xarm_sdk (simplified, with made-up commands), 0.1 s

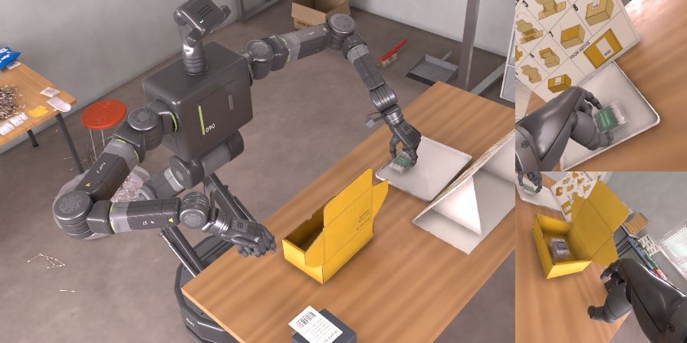R 469 -227 169, 14 11 -98, 75 64 18, 39, tips 15 9 124, 15 84 125, 6 44 74, -10 40 66, -22 39 59. L 457 426 36, -7 0 -100, -100 -6 7, 33, tips 15 -14 124, 15 -80 125, 6 -45 63, -10 -43 56, -22 -42 51. Base. Camera 1311 -856 1381, -59 46 -66, 69 71 -11
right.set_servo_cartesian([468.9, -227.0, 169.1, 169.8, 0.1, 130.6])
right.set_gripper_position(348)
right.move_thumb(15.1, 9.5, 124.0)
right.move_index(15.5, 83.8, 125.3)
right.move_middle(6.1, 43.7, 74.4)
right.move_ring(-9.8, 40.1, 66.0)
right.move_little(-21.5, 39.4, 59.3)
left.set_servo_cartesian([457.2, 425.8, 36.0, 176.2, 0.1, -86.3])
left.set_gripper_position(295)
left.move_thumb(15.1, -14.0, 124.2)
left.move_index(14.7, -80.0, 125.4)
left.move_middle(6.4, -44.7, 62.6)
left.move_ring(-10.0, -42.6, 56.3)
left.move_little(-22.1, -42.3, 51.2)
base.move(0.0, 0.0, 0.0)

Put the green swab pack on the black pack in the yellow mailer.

right.set_servo_cartesian([468.9, -227.1, 169.1, 169.8, 0.0, 130.6])
right.set_gripper_position(346)
right.move_thumb(15.2, 9.6, 124.0)
right.move_index(15.4, 83.5, 125.2)
right.move_middle(6.1, 43.7, 74.3)
right.move_ring(-9.8, 40.1, 65.6)
right.move_little(-21.3, 39.3, 58.8)
left.set_servo_cartesian([456.9, 424.6, 43.4, 176.2, 0.1, -86.3])
left.set_gripper_position(163)
left.move_thumb(16.0, -28.1, 122.4)
left.move_index(16.1, -66.5, 123.4)
left.move_middle(6.4, -44.7, 62.5)
left.move_ring(-10.1, -41.9, 56.5)
left.move_little(-21.5, -41.5, 52.0)
base.move(0.1, 0.0, 0.0)
